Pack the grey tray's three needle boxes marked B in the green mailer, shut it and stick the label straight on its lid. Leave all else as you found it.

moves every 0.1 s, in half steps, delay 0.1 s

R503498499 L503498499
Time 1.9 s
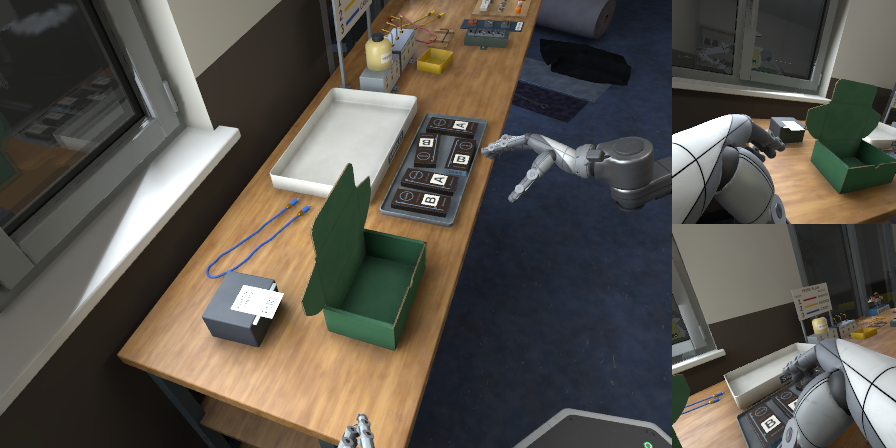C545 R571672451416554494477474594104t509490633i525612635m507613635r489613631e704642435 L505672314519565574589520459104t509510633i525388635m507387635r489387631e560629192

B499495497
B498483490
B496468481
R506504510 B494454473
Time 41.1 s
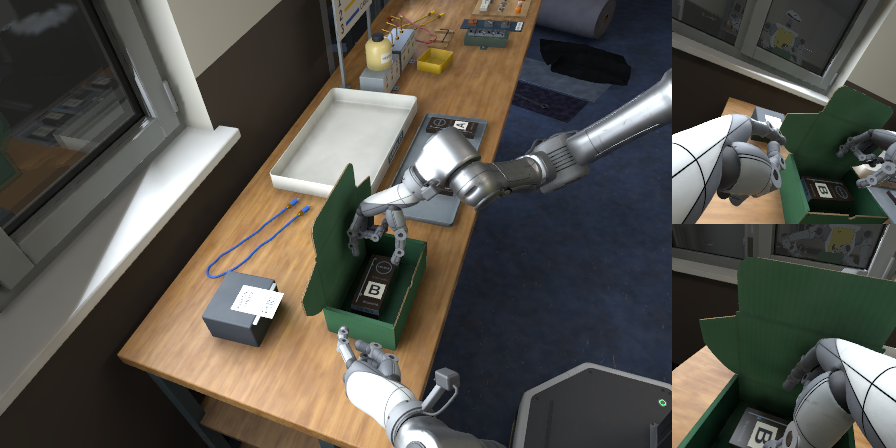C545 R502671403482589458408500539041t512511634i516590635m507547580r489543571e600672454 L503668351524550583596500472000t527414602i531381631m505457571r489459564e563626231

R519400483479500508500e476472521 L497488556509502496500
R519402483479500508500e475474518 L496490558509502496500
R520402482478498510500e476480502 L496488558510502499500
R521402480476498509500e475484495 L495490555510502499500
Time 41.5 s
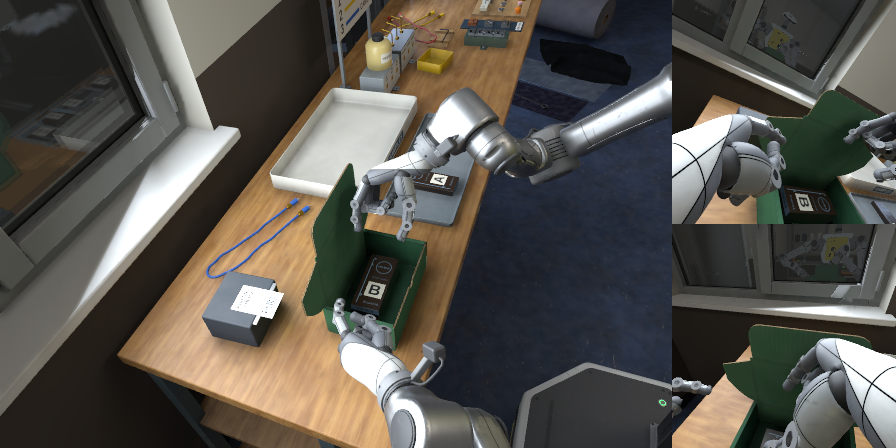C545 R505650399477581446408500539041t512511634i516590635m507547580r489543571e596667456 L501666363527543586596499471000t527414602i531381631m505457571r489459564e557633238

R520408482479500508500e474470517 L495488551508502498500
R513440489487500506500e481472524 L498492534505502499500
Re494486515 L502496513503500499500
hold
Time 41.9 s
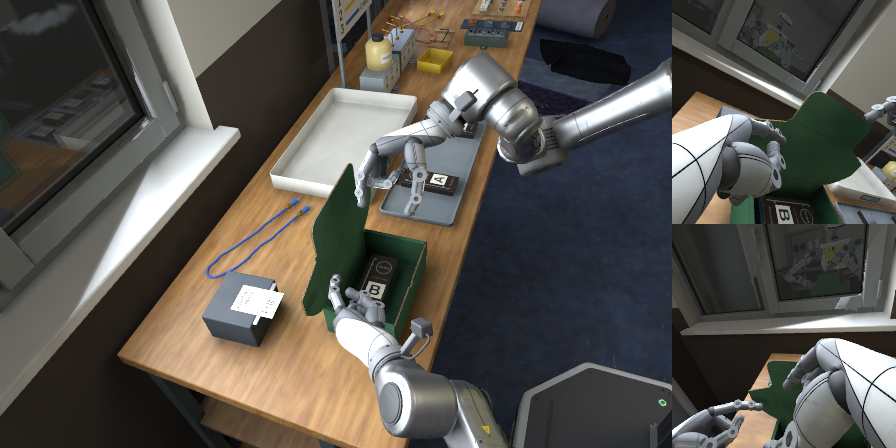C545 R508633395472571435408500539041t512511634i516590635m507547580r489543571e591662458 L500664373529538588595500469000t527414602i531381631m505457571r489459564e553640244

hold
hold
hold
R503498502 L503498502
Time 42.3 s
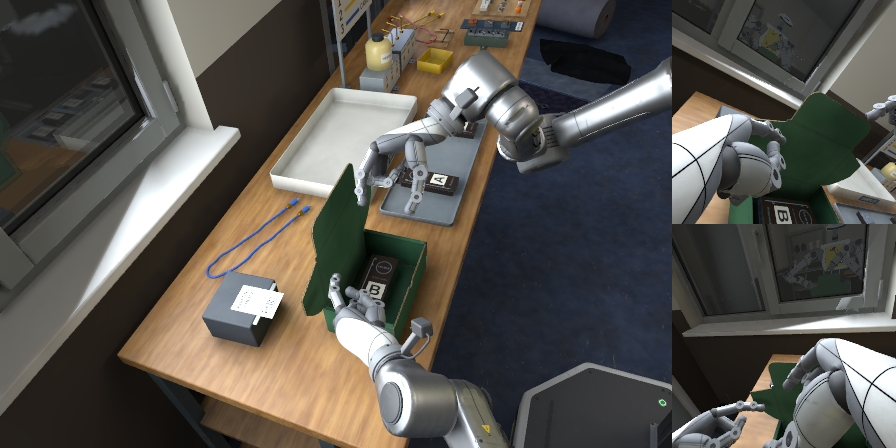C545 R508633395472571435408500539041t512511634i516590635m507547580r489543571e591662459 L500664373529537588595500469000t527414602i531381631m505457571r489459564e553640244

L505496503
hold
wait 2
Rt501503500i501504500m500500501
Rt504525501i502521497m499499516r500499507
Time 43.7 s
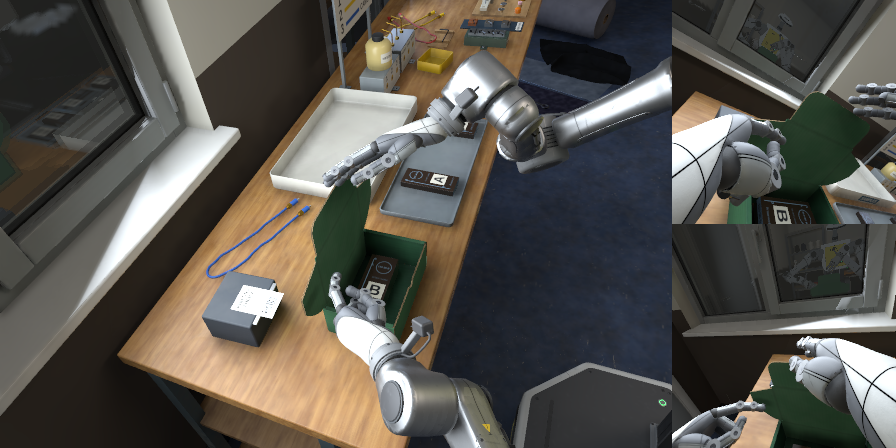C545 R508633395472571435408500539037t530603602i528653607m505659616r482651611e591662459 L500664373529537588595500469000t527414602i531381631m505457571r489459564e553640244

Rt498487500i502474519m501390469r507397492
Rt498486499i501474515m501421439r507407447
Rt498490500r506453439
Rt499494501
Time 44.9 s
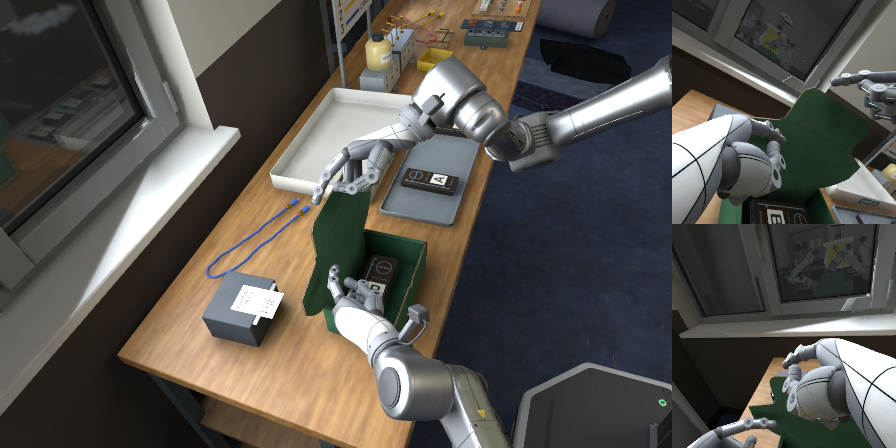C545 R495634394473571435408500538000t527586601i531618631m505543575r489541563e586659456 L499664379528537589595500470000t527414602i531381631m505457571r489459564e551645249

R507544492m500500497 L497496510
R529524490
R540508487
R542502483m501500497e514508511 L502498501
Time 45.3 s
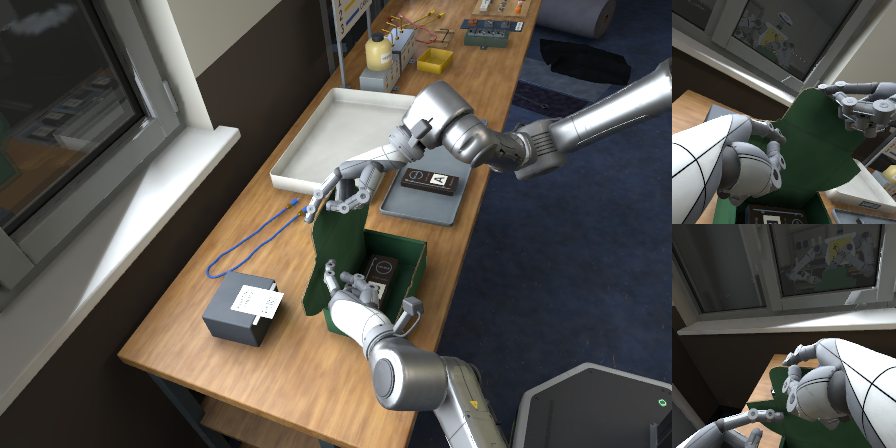C545 R493642392473571435408500538000t527586602i531618631m505543573r489541563e589663454 L498664381528537589595500470000t527414602i531381631m505457571r489459564e550645251

R542504483e513504517
R544506484e514508511
R544512484 L503498502
R542518483 Li500499500
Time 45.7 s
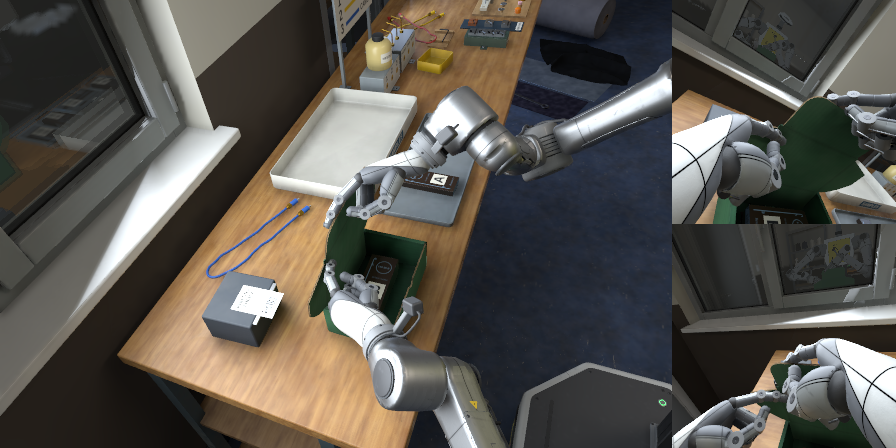C545 R502643389472571435408500539000t527586602i531620630m506543572r489541563e592665456 L498664381528537589595500470000t527414602i531383631m505457571r489459564e550646251

R540524484
R536534487i499496502
R529540490i498496502 Li501494498
R521546492i497494503 Li501493498
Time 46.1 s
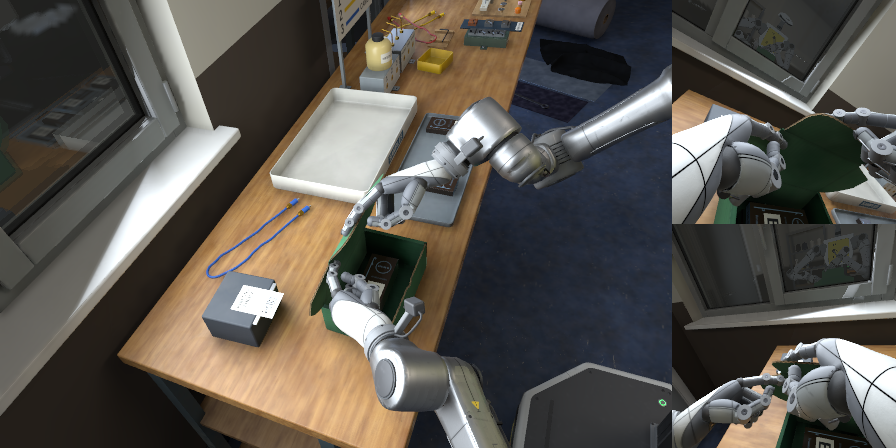C545 R509648385472570435408499539000t527586602i534625628m506543572r489541563e598670454 L498664381528537589595500470000t527414602i530388633m505457571r489459564e550646251

R515550495 Li501492497
R508552498i495492504 Li502491497
R523542509498500496500i495491504 L502498497i502491497
R556524527497502498500i495491504e559522526 L505498491i502491497
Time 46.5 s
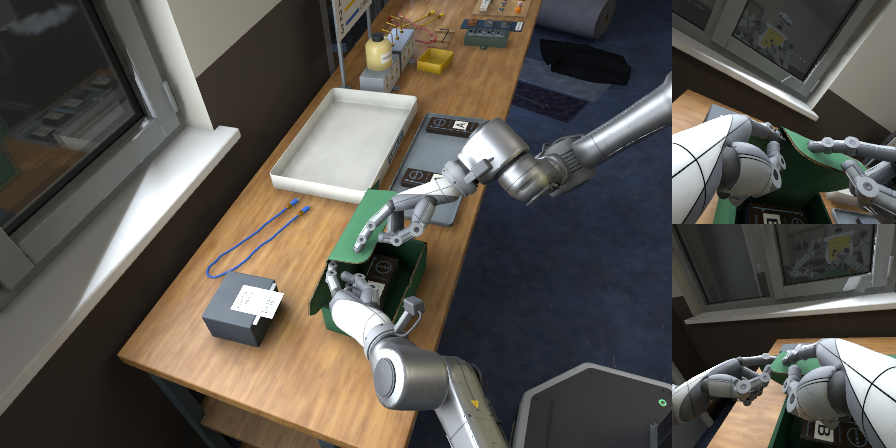C545 R513657384472570435408498538000t527586602i534622630m506543572r489541563e605675453 L498664382528537589595500470000t527414602i530384632m505457571r489459564e550646252

R575512554493504500500i495492503 L507498484
R567508582486506503500i495495502 L507498476i500495497
R555510600483508506500i498499500 L499500462i500499499
R548510603484510507500i502504498 L489500444i499504501
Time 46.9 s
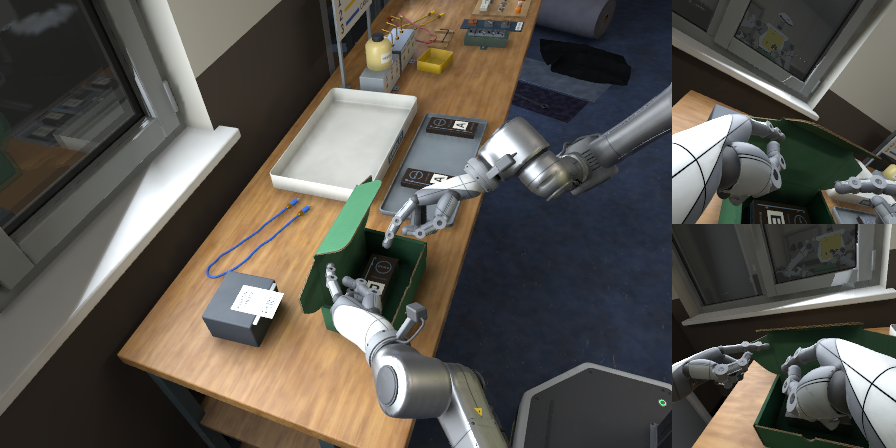C545 R524660394469567432409499541000t527586602i528614633m506543572r489541563e621680460 L499664378528537589595500470000t527414602i532376629m505457571r489459564e551644249

R544510603484510507500i503505498e612498550 L480500432500496500500i499505502
R538510604483510509500e608492546 L476504430500492500500
R525514606483512509500e598490535 L473508440497486501500i500502501
R507516606482516510500e579490524 L470510452497480501500
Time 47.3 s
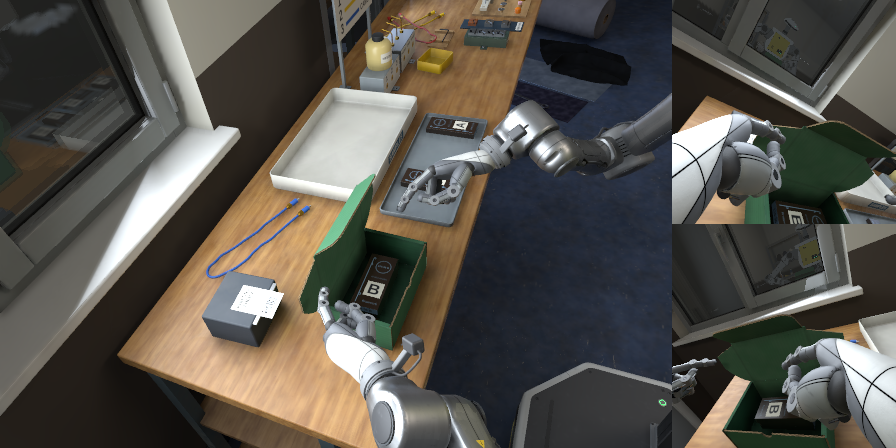C545 R532662415461556427412500547000t527586602i531618632m506543572r489541563e645681470 L495665365525537589596500473000t527415602i531380630m505457571r489459564e555637241

R484520605482516510500e553492513 L461510472497478501500
R468522600484516511500e527496505 L448512494500484500500
R450520591488516509500 L436510513500490500500
R432518576491512507500 L434506526
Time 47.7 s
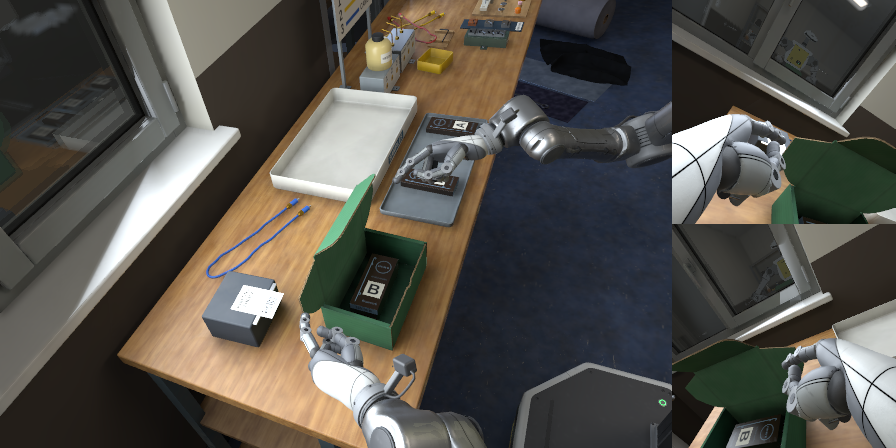C545 R530665436450544425417500556000t527586602i531618631m506543572r489541563e657679474 L486667359514539591599500485000t527415602i531381631m505457571r489459564e559642241

R416514559495508504500 L433504530
R405510546 L435504531
R400506538 L437502532
R400504536m500500497 L438502530
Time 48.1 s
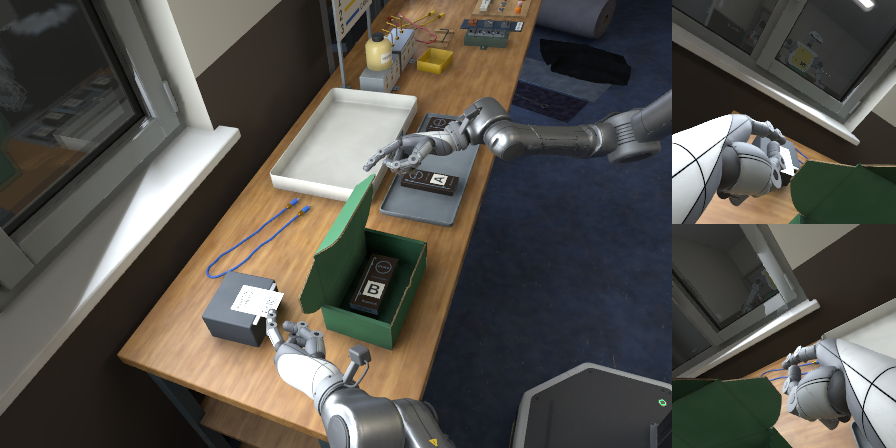C545 R513669450445539426420500560000t527586602i531618631m506543572r489541563e646677476 L472669365513538591599500487000t527415602i531381631m505457571r489459564e549641249

R421504527 L451502524
R461500511 L477498512
R493498500m500500498 L497496501
hold
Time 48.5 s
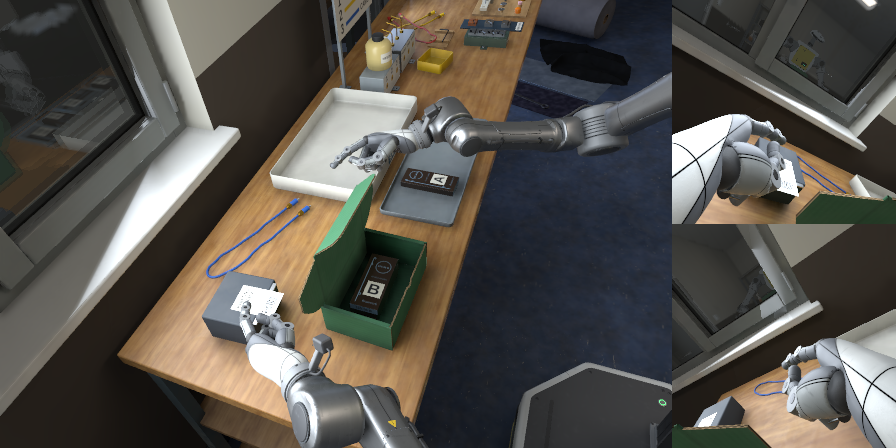C545 R497670456444539426420500560000t527586602i531618631m506543571r489541563e632672479 L461670370513539591599499487000t527415602i531381631m505457571r489459564e540639256

hold
hold
hold
R499500497 L501500503
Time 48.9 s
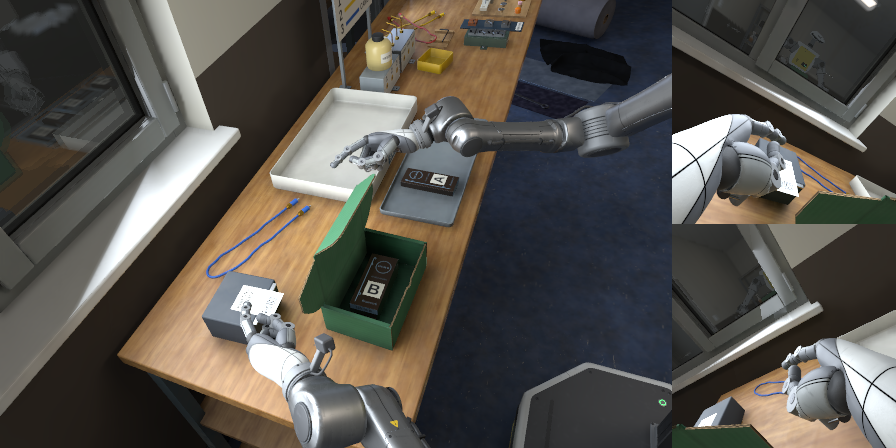C545 R497670455444539427421500561000t527585602i531618631m505543570r489541563e632673478 L462670369512539591599500487000t527415602i531381631m505457571r489459564e541639256

R501500498
hold
L503498499
hold
R502498497 L502498504
R500500477500502500500 L507498523500502500500
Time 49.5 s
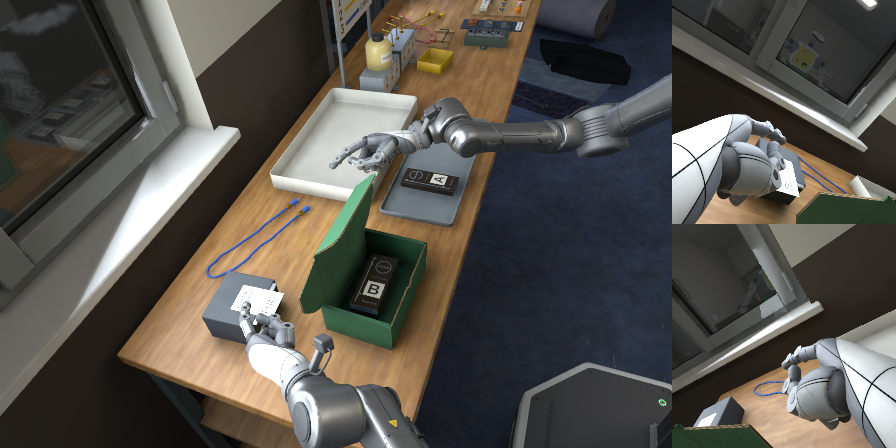C545 R497670455444539427421500561000t527585602i531618631m505543570r489541563e632673478 L461670369512539591599500487000t527415602i531381631m505457571r489459564e541639256

R497500459500506500500 L515500541500506500500
R497500454 L520500545
R502498462 L524498533
R511498469 L527498521499502502500
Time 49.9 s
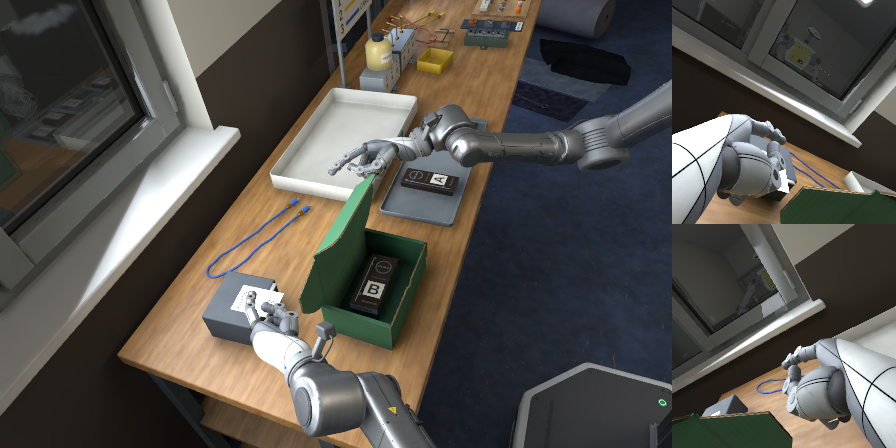C545 R496670449442539429422500563000t527585602i531618631m505543570r489541563e630677471 L463670376514539591599500484000t527415602i531381631m505457571r489459564e539641260

R515498474 L530498513
R519498479e509510489 L529498506
R521498477e512510488 L532498501e513510494
R523498474e514512485 L537496501
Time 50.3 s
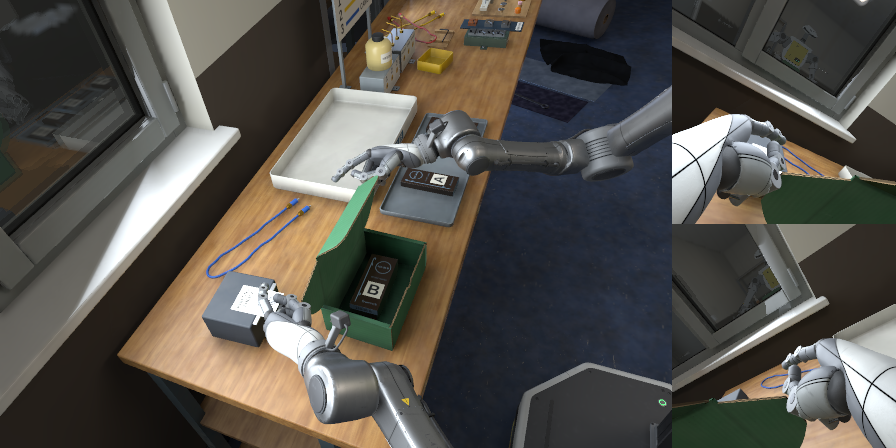C545 R498670443442539429422500563000t527586601i531618631m505543570r489541563e632680467 L469670379515539591599500484000t527414601i531381631m505457571r489459564e542645260

R523498469e512512479 L540496503
R523498465t500498502e512514477 L543498507t500502502
R521498464500502500500e510514476 L542498508
R519498465e508514475 L541498510
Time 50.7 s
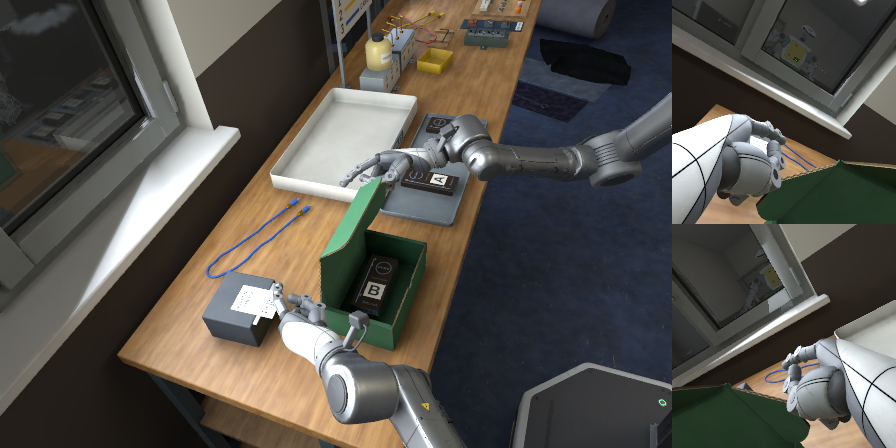C545 R503670438442539428422500563000t527586601i531618631m505543570r489541563e635683463 L476670378515539591599500484000t527414601i531381631m505457570r489459564e546648257

R516498465500500500500e505514473 L539498512
R513498463e500512472 L536498517t500501502
R508498463t500498502 L536498521
R501498463 L532498528
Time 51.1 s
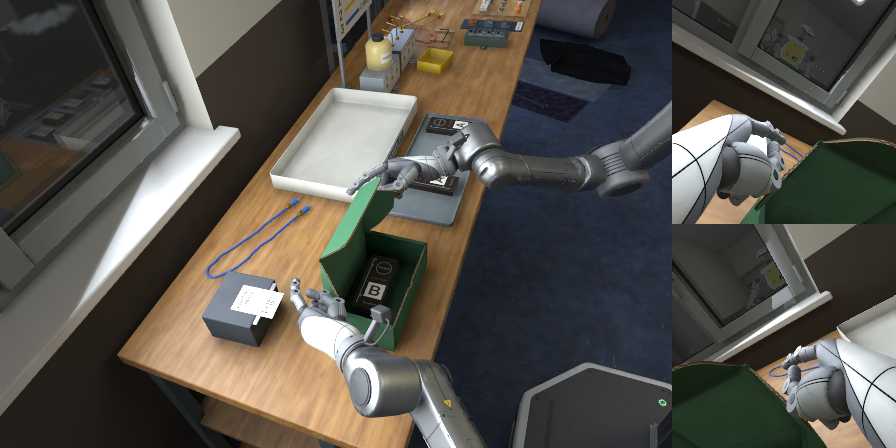C545 R506670431442539429423500563000t527585602i531618631m505543570r489541563e637685458 L483670380515539591599500484000t527415602i531381631m505457570r489459564e550653257

R495498465t500499501 L525498531t500501500
R490498466 L520498533t500501500
R490500471 L518500529
R503510479501500503500 L521508515502500504500
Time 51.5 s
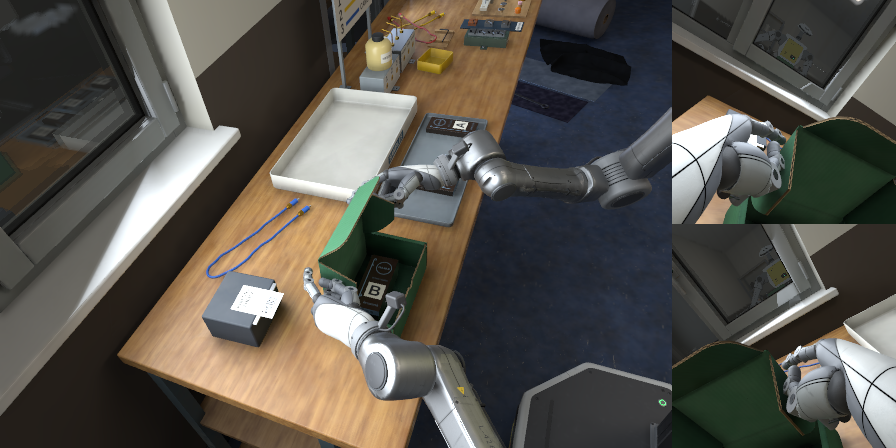C545 R505670424442539429423500563000t527585602i531618631m505543570r489541563e635687452 L488670386515539591599500484000t527414601i531381631m505457570r489459564e552658261

R521520485503500507500 L529518499503500507500
R533526484504500509500 L534526490504500509500t499503505
R532528486504500512500 L534530490506500510500t499503505
R528532489506498513500 L527532490506500513500t499503505
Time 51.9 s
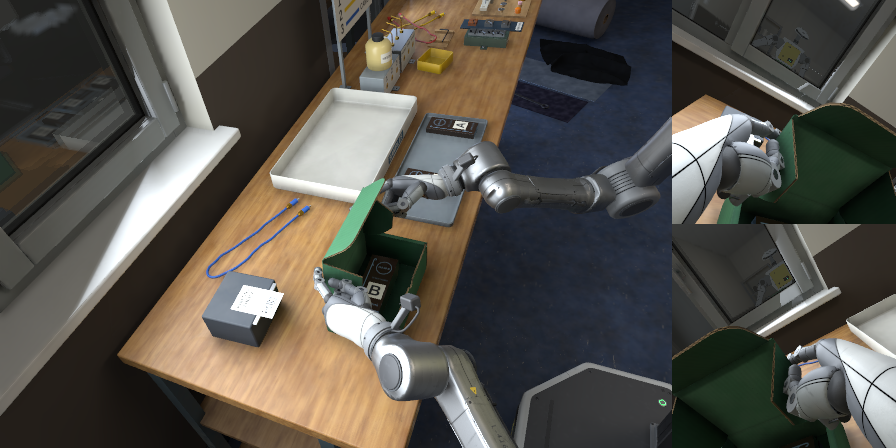C545 R508673420440538430423496564000t527586601i531619631m505543570r489541563e639690447 L492673386513538592599504484000t528413599i531381631m505457570r489459564e558664262

R526536492506498513500t499498503i500499500 L524536491505502515500t499503505
R526540495507500516500 L522538490507502516500t499503505
R526538495507500516500i499497501 L523536488506502513500
R527530493503496507500i499497501 L524530487500504507500t499503504i499502501
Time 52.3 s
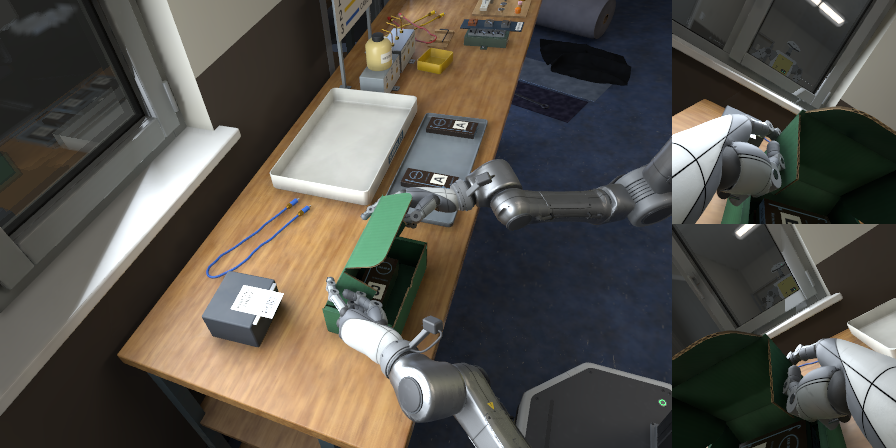C545 R513680419437535431424485563000t527585602i532621630m505543570r489541563e648692442 L497680384510535593598515484000t527414602i532380630m505457570r489459564e569672263

R527518498500492496500t500499501i498496502 L523520486496508500500
R521504503500488484500i498495502 L514504488489512491500i498503501
R515494506501484475500t500500499i497495502 L506492490481518484500t499502502i498504502
R509488508501480470500i497495502 L501486491476520481500t500502501i497504502
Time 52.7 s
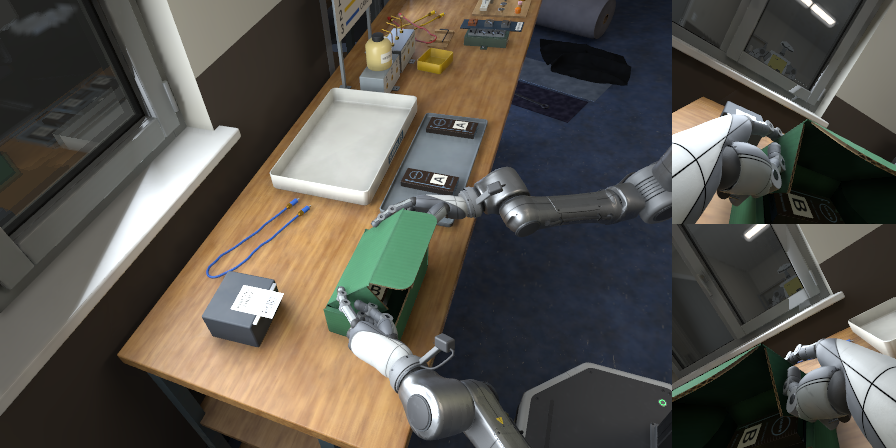C545 R517684418440537429421485559000t527585603i533621630m505543570r489541563e653691446 L501684381514537592597515480000t527416604i532379630m505457570r489459564e570670259

R509488508500480472500i496495502e463452613 L501486491478518482500i497505502
R508492507500488481500e474464575 L502490492486512489500i497504502
Rt500500501i496494502e486484531 Lt500501501i497504501
L504498498497502498500t500499500i498504501
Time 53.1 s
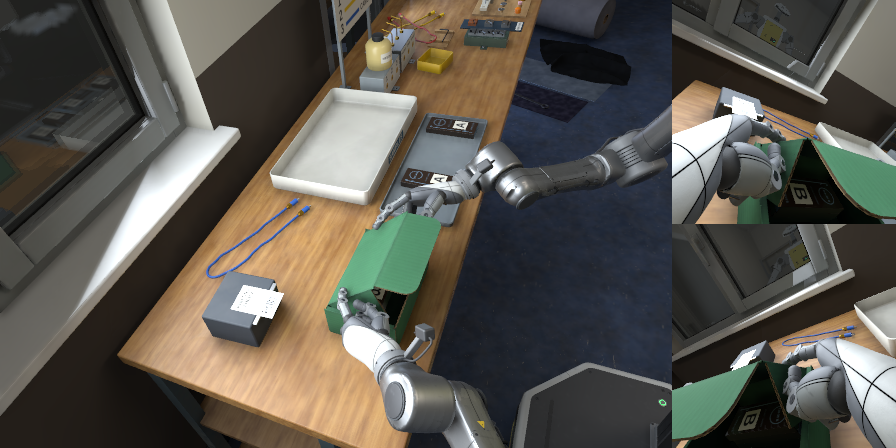C545 R519682419456546423413499549000t527585601i532619631m505543570r489541563e647683466 L501682379528546584595501468000t527416603i531381631m505457570r489459564e553650251

R504498498 L503498499t500499499
Ri498497501 Lt500499499
R503492499
R508456498502498497500 L503500502500498500500i499500500
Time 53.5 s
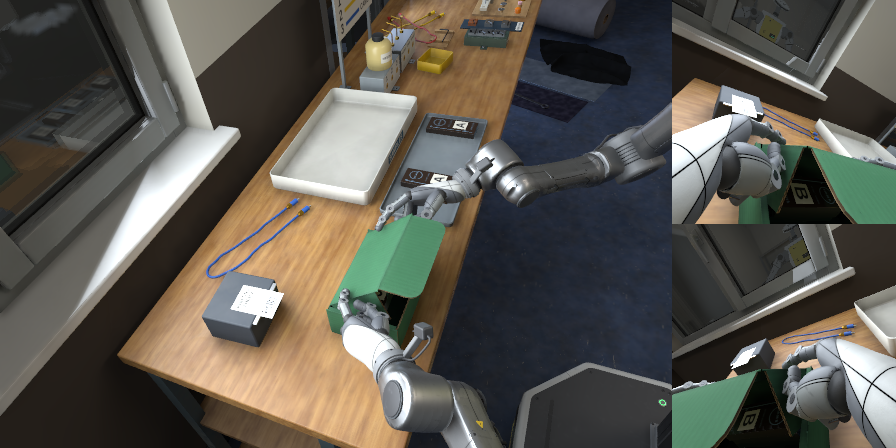C545 R520682419456547423413499549000t527585602i530616632m505543570r489541563e647683466 L501682378529547583594500467000t527415603i530383632m505457570r489459564e552648251

R518418490508498495500i499498501 L506500501500496500500
R535406469514500492500i501502500 Li499500500
R549416445521502489500i502504499 Li499501500
R551436423521504489500
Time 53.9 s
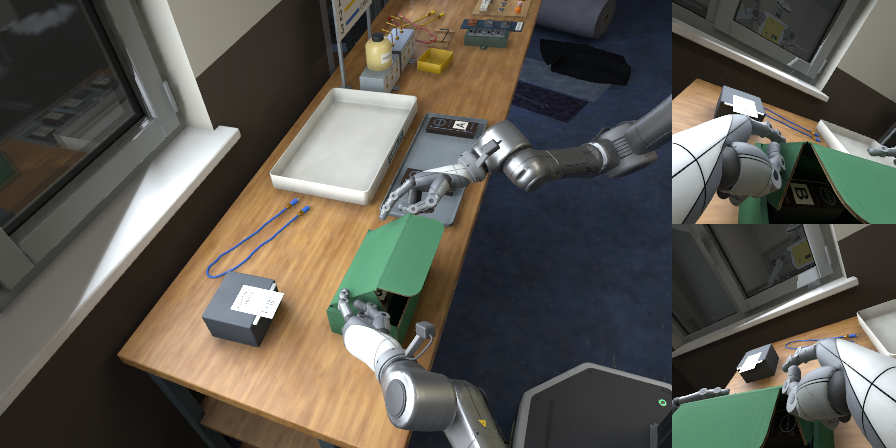C545 R523670417458552425413500549000t527585602i529615632m505543570r489541563e643681469 L502682379528547584595500468000t527415602i531382631m505457570r489459564e553650251

R544456407518502490500e433508456
R532476396515502490500e431512440 Li499502501
R522492389512500491500e433514425
R519498386510500494500e440516413
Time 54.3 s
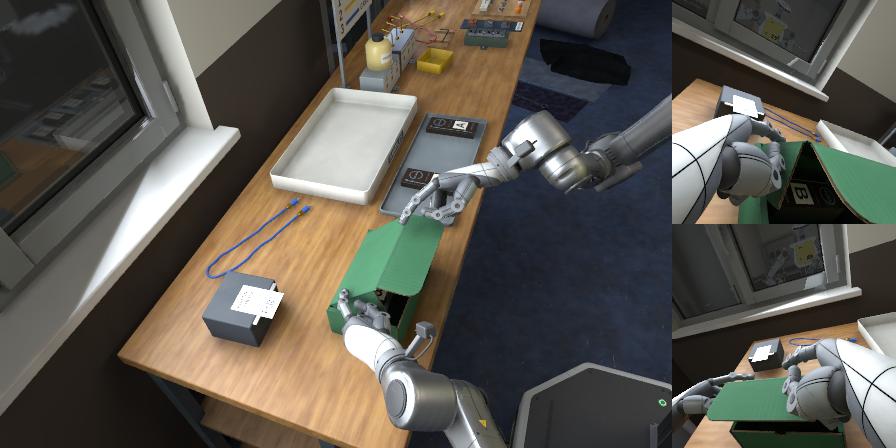C545 R532661399461564434414500551000t527585602i531618631m505543570r489541563e631683460 L502682379528547584595500468000t527415602i531381631m505457570r489459564e553650251

R519504390510500494500e439504434
R517520421508500495500e460494476
R509540457e493498500
R505548484e523506504
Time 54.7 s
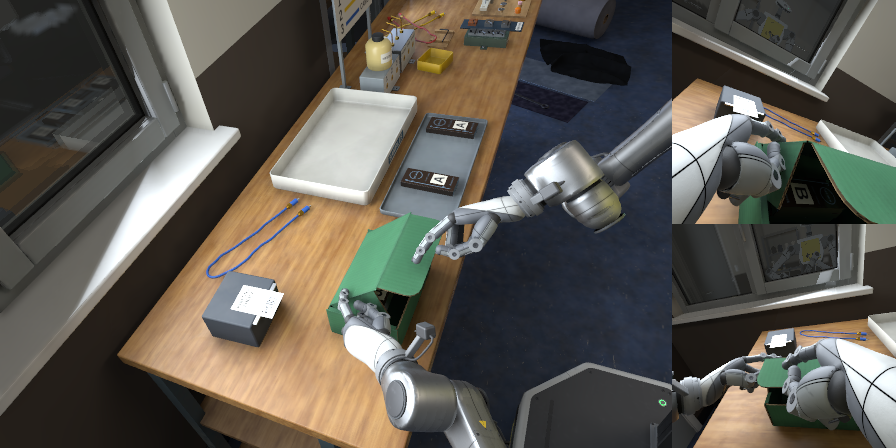C545 R535663378463570439415500552000t527585602i531618631m505543570r489541563e620684447 L502682378528547584595500468000t527415602i531381631m505457570r489459564e553650251

R501546498e536514494 Li499501501
R494544506500500500500e534512494
R486542508
R478538510
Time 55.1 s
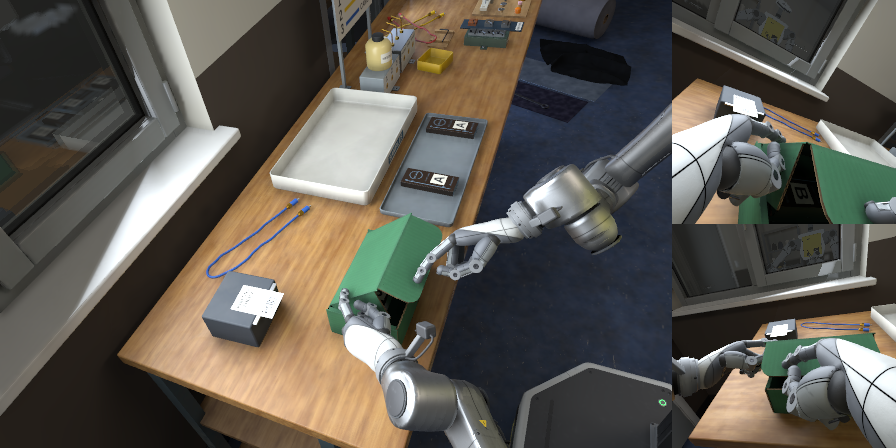C545 R535672377463571439414500552000t527585602i532619631m505543570r489541563e626687447 L502682378528547584595500469000t527415602i531381631m505457570r489459564e553650251

R473532514
R467524516
R466520517i499502499 L504500500
R480524509 L507504500
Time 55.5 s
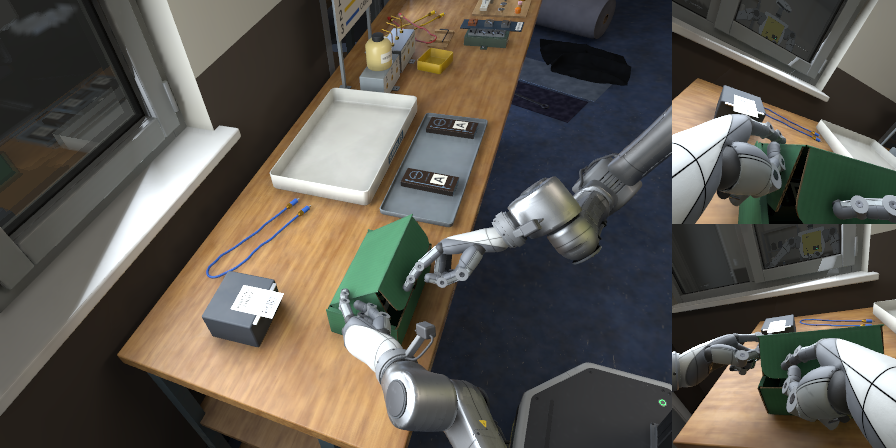C545 R529679379463571440414500552000t527585602i532616632m505543570r489541563e627686449 L502682378528547584595500469000t527415602i531381631m505457570r489459564e553650251

R498528503i499504498e510500506 L511508497i499501500
R508530498i499505498e516502505 L514512497
R511530497 L514514497i498503501
R517514494 L513514498i497505502
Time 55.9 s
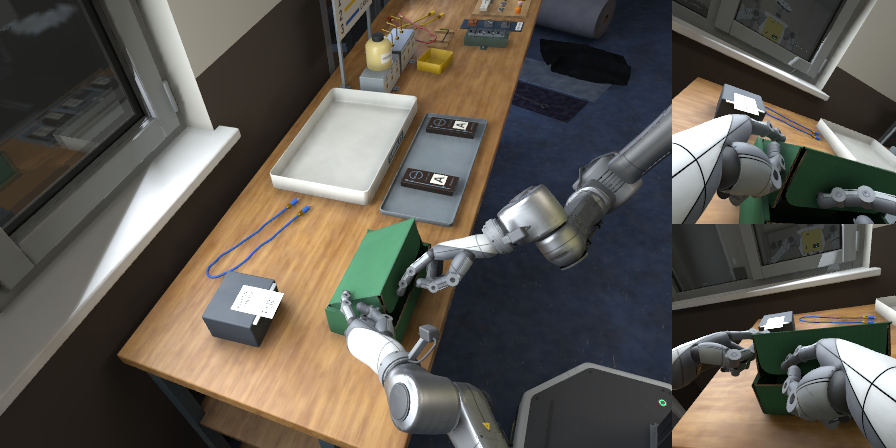C545 R527684380463571440414500552000t527585602i531616631m505543570r489541563e629686450 L503684378528547584595500468000t527415602i532378630m505457570r489459564e555651251

R524494495 L511516497i497506503
R528478503i500504499 L511516497i496508503
R531472511 L508516498
R530468516i501500500 L507514500i494509504
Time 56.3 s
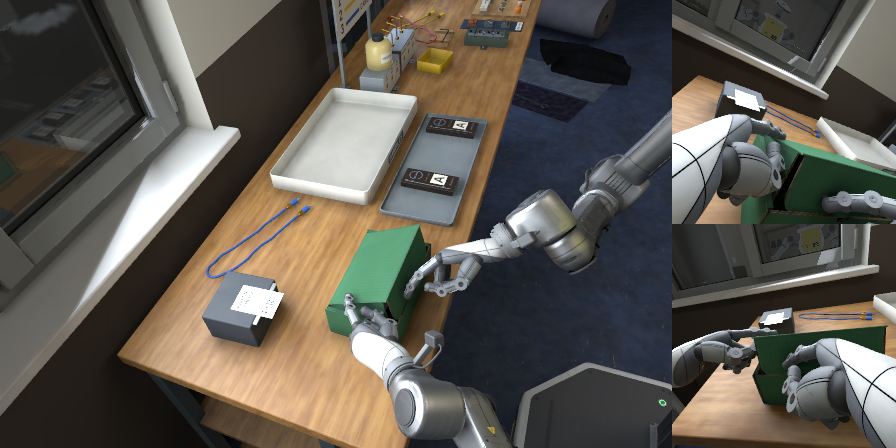C545 R531685379463571440415500552000t527585602i530620630m505543570r489541563e632687449 L505686377527547584595501468000t527415602i534377629m505457570r489459564e557653251

R529466522i501498501 L507516500i493509503
R524466538504496498500e495486539 L506516501i493508503
R517464557508494495500e487474560 L504516500
R515464569510494494500e484468570 L504512500i495507502
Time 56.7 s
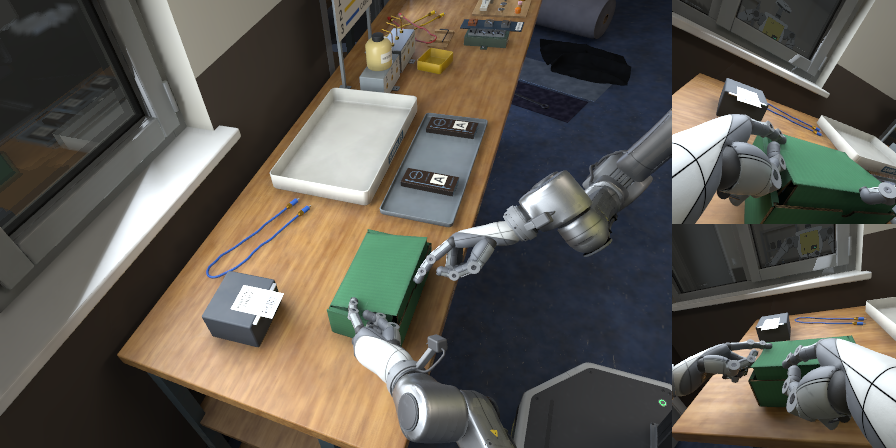C545 R537679384464571440414500551000t527585602i531619631m505543570r489541563e634687453 L505689377527547584595501469000t527415602i532382631m505457570r489459564e559655251

R515464569510494494500e489464570 L504512500
R516464568510492494500 L504514500i495506502
R513464564510492494500 Li496505502
R509478543 L502490497
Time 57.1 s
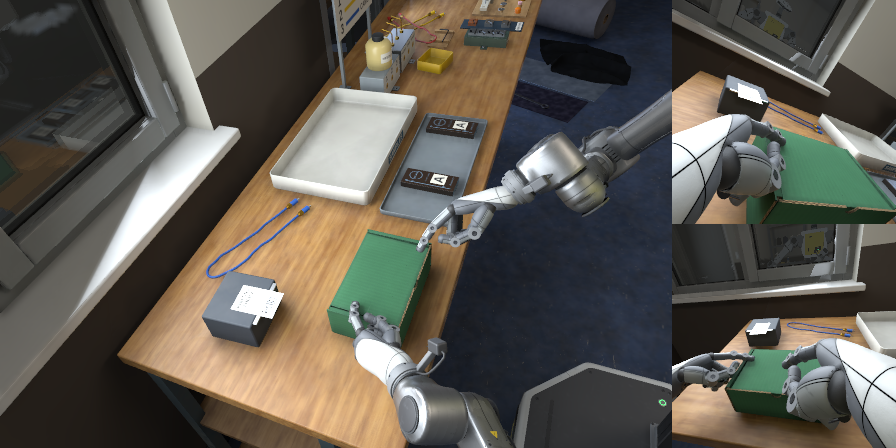C545 R540672398469577444412500547000t527585602i531619631m505543570r489541563e632679468 L505691377527546584595501469000t527415602i531383631m505457570r489459564e559655252

L501468494
R503498502 L498450492
L498448492i502497499
R503498499 L501466494i504495498
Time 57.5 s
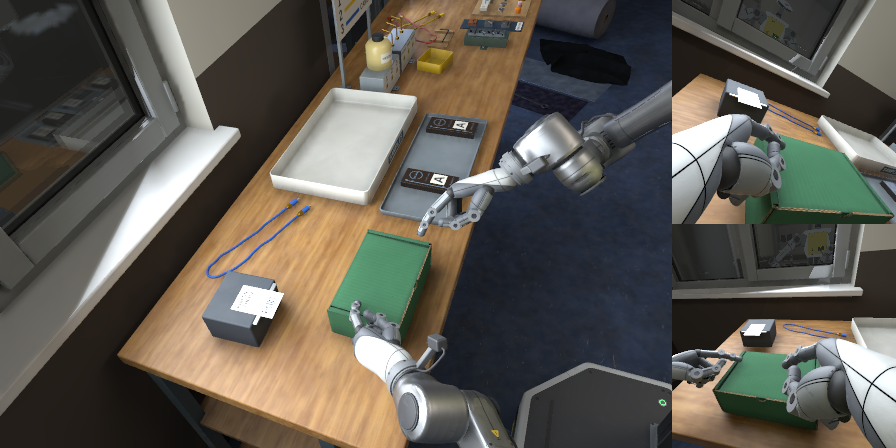C545 R541669404472579445411500545000t527585602i531619631m505543570r489541563e632676473 L505686376528547584595500469000t527415602i527387633m505457570r489459564e558652249

L503486499i504495498
hold
hold
hold
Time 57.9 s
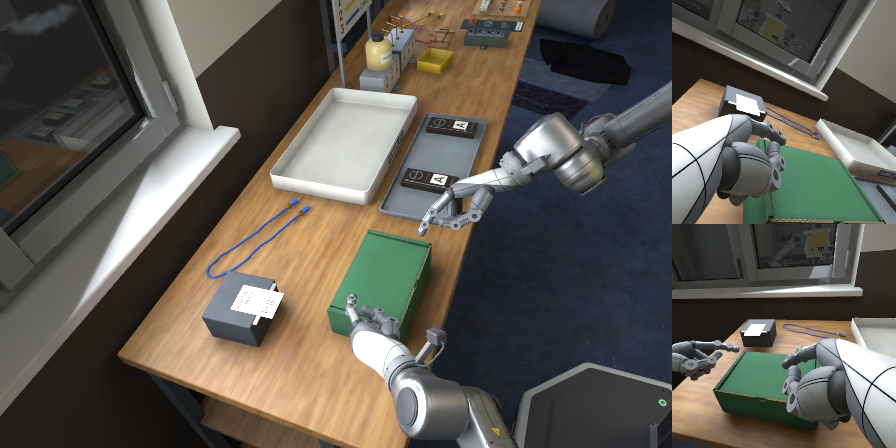C545 R541669403472579445411500546000t527585602i531619631m505543570r489541563e632676473 L505682375528547584595500469000t527415602i531382631m505457570r489459564e556649248

hold
R504498500 L503496499
R506498501
hold
R503498502
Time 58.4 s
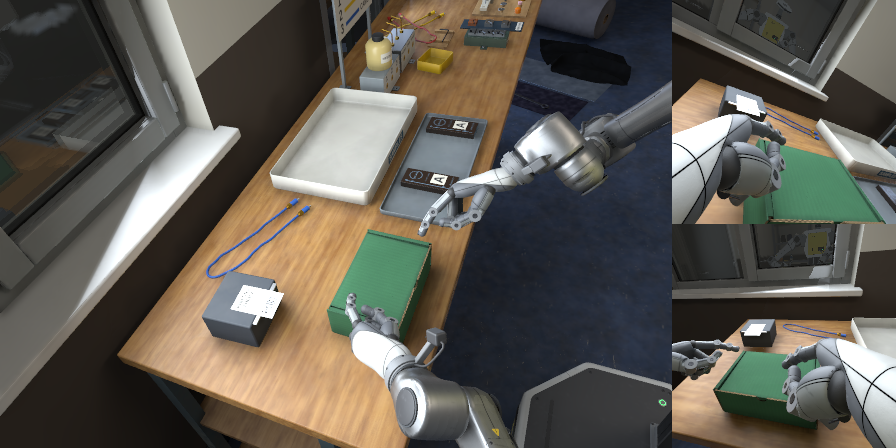C545 R541669403472579445411500546000t527585602i531619631m505543570r489541563e632676473 L505681375528547584595500469000t527415602i531382631m505457570r489459564e556649248

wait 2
Lt499502502i499500500
Lt496514515i495501501m501499501
Lt489549533i491503503m501500502r500499502
Lt484577530i489505503m501498505r500499505
Lt487569516i492506502m500496508r500499505
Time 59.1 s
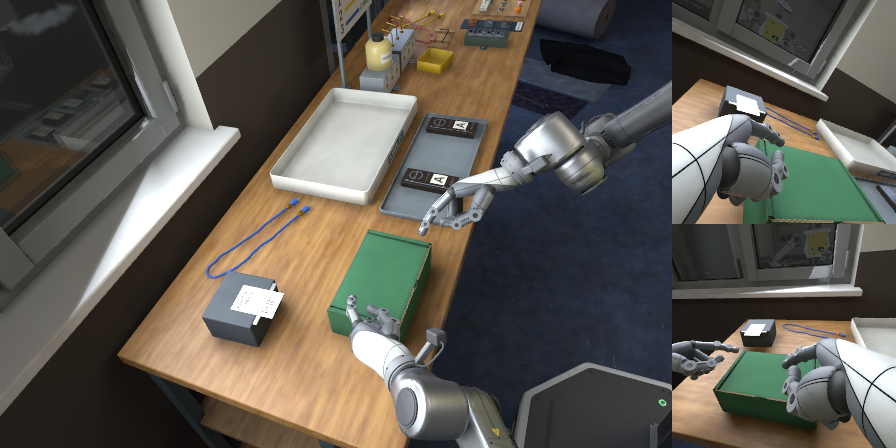C545 R541669404472579445411500546000t527585602i531619631m505543570r489541563e632676473 L505681375528547584595500469000t523431620i526382632m506456571r489459564e556649248

Lt492549499i494504501m500497507r500498505
Lt496525495m500498505
Lt498512497r500499502
hold
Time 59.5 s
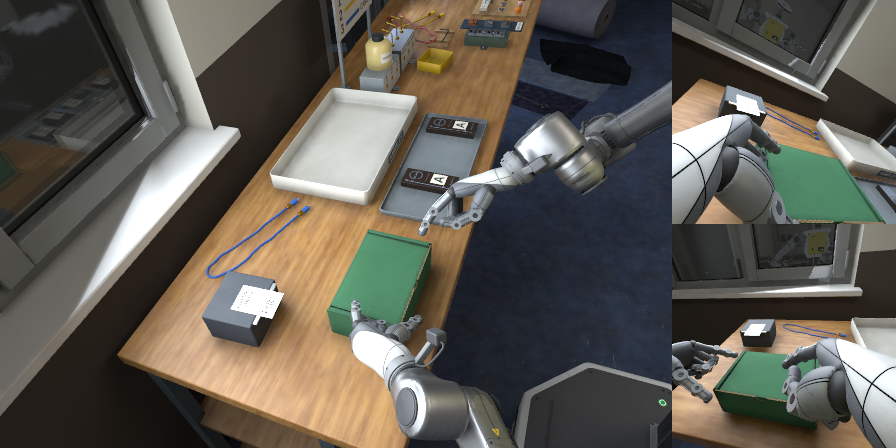C545 R541669404472579445411500546000t527585602i531619631m505543570r489541563e632676473 L505681375528547584595500469069t509506634i517387634m506453579r489457570e556649248

R500500504500498500500 L497494501498498503500t501495500i500503501e495496501
R494502510503496499500 L487490502494496510500t501491501i500507501
R488504516505494499500 L477486503491494515500t502489500i500509501
R486504520505492499500 L475484504490492517500t502490500i500510500
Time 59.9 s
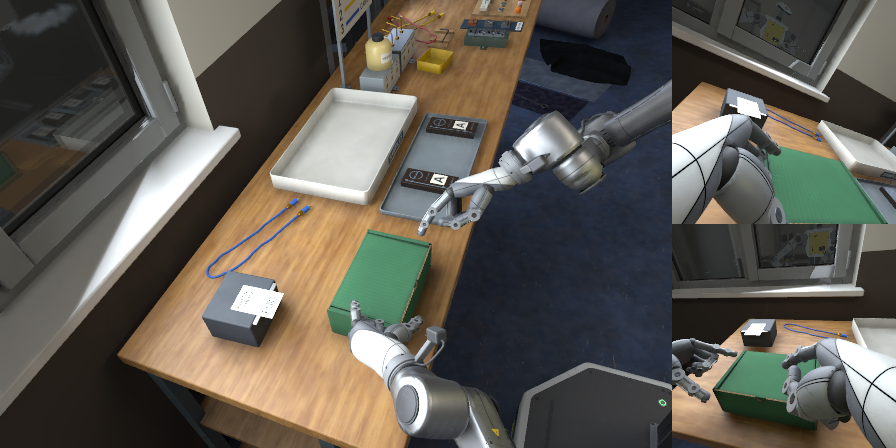C545 R540669404473579445410500544000t527585602i531619631m505543570r489541563e632675474 L504681375525549583595502470066t510504634i516392635m506453580r489457571e556648248

R486504520505492499500 L476484502490492517500t502490500i500510500
R488504521505492499500 L477484503490494517500t502490500i500510500
R489504519504494498500 L476484502491494518500t502489500i500510500
R488504521504494498500 L475486504491492518500t502489500i500510500
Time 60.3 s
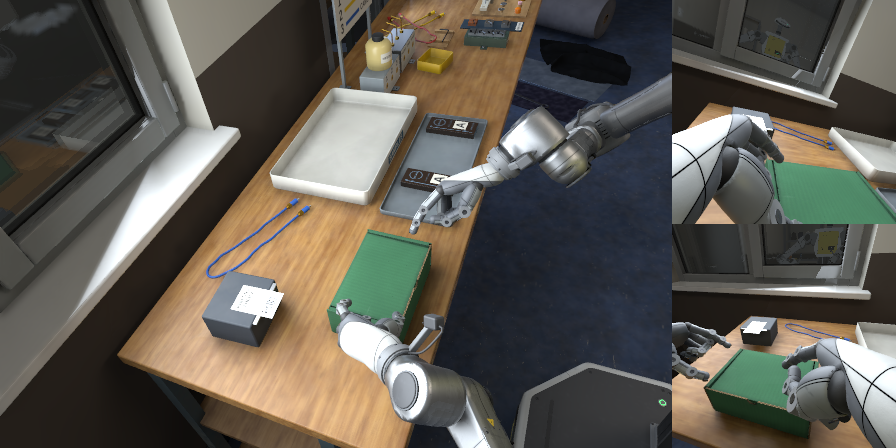C545 R537671408477582447408499539000t527585602i531619631m505543570r489541563e630672479 L498678375515558580596512474046t512491634i516405636m506453580r489457571e555650250

R486504520505492499500 L477486503490492517500t502489500i500511500
R487504518504492500500 L476484505490492517500t501491500i500511500
R487504518504492500500 L475484504490492517500t501493500i500511500
R489504519505494499500 L475486504490492517500t501494501i500511500
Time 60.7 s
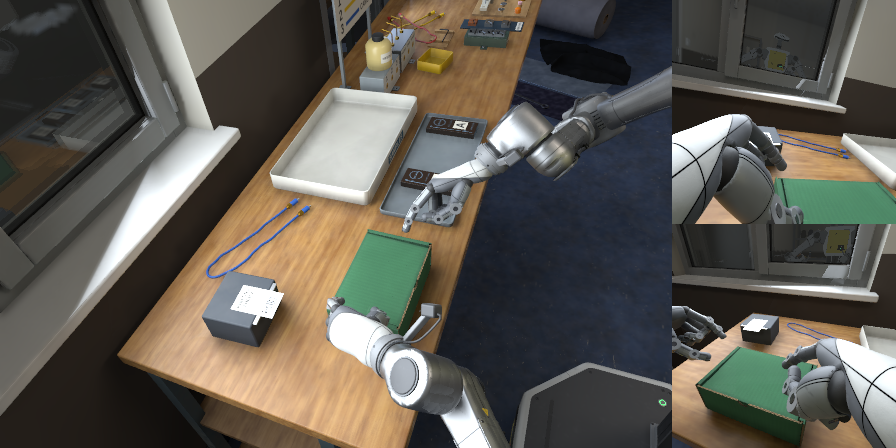C545 R534672412481584449406500534000t527585602i531619631m505543570r489541563e629668483 L491676376503564577595522478026t514478634i516419636m506453580r489457571e554652253

R489502519505494499500 L476486502489494519500t501493501i500506500
R487504518505492499500 L476486502489494519500t501496500i500506500e486504515
R486504520505492499500 L477486503491494518500t501496500e486504515
R486504520505492499500e489476522 L476486505491492518500t500497499i500504499e489508519
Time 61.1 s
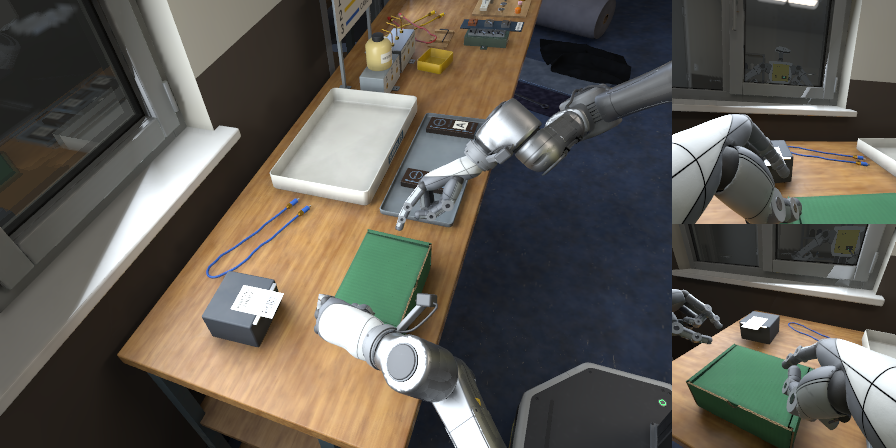C545 R531673416484586451404499529000t527585602i531619631m505543570r489541563e627664486 L485673376491570571593532480014t515471635i517428636m506453580r489457571e552653256

R487504518504494500500e491476518 L476486505490492517500t501491498i501509498m500500498r500499499e490508520
R489504519504494500500e493478516 L476486502490492517500t500498500i499501500m500500501r500500501
R489504519504492498500e492482514 L476486502490494517500t500497499i500503499m501500500r499500500
R487504518505492499500e490482513 L475486504490494517500t499503501i499496501m500500501r500500501
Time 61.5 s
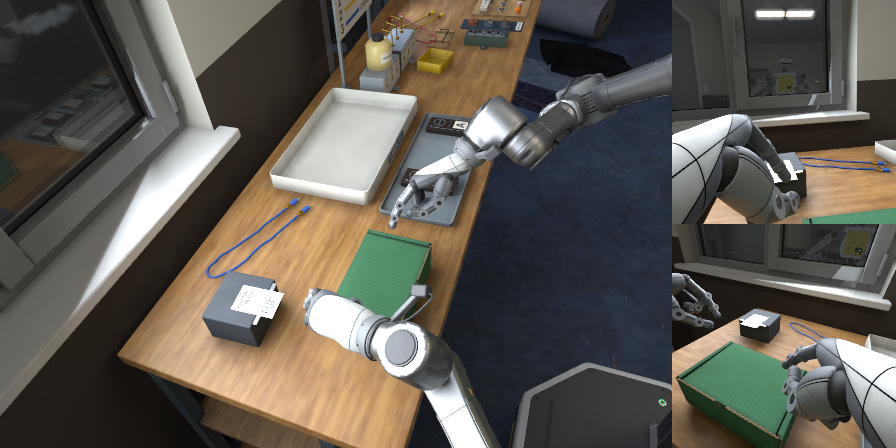C545 R528675420487588453403499524000t527585602i531619631m505543570r489541563e626660490 L479671376479572566589542482004t516464633i517435635m506453579r489456571e550654259

R487502518505492499500 L475486504490492517500
R487504518505494499500 L477488503491492518500
R487504518505494499500 L477486503491492518500
R487504518504492500500 L476486505490494517500
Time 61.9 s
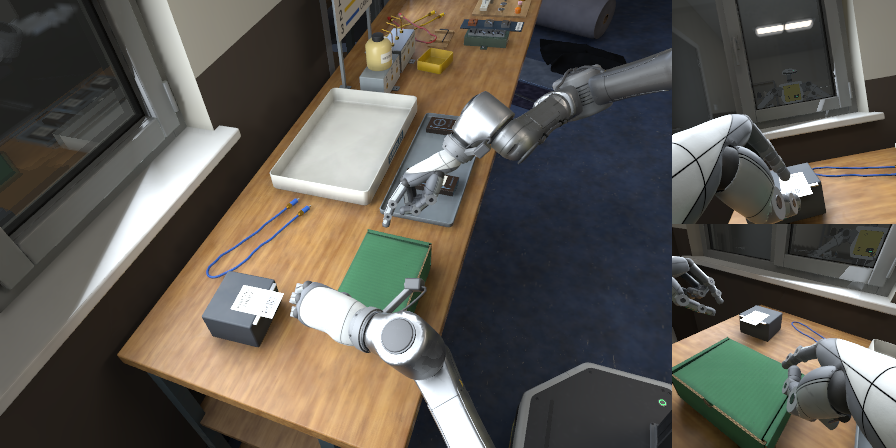C545 R525676424492589456402500519000t527585602i531619631m505543570r489541563e624656493 L473669376467574559584551483008t516467634i516432636m507453580r489456572e548656263

R491502515503494499500 L480488502492494514500
hold
hold
hold
